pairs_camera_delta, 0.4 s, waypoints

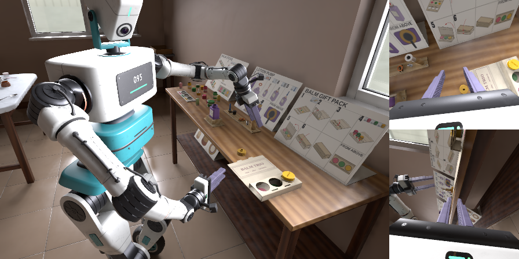R 113 185 1007, 59 -37 71, -1 89 47, 19. L 286 -40 1111, 43 74 52, 25 45 -86, 58. Base. Camera 628, 1 -89 -46

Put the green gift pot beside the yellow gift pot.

R: position x=+0 y=+1 z=+0 | L: position x=-40 y=-57 z=+110 rotation rx=+0.7 ry=-7.2 rz=-4.5 | base forward=+0 left=+0 turn_left=+0.0
